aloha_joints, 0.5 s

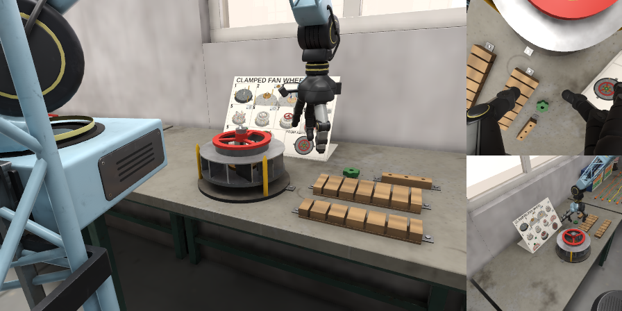R joints 39 39 11 107 -12 35 -40, 615 -327 131, 0 0 -100, 94 33 0, 81, tips 0 -59 176, 30 124 157, 0 45 178, -30 120 161. Torso joints 609. Base. Camera -235 -378 400, 88 31 -35, 31 -95 -6
[0.684, 0.684, 0.196, 1.861, -0.213, 0.616, -0.692, 0.53, 0.000, -0.059, 0.176, 0.030, 0.124, 0.157, 0.000, 0.045, 0.178, -0.030, 0.120, 0.161, 0.609, 0.000, 0.000, 0.000]

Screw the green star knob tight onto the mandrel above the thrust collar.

[0.894, 0.908, 0.388, 1.627, -0.480, 0.695, -1.477, 0.44, 0.000, -0.049, 0.176, 0.030, 0.121, 0.159, 0.000, 0.037, 0.177, -0.030, 0.123, 0.159, 0.609, 0.000, 0.000, 0.000]
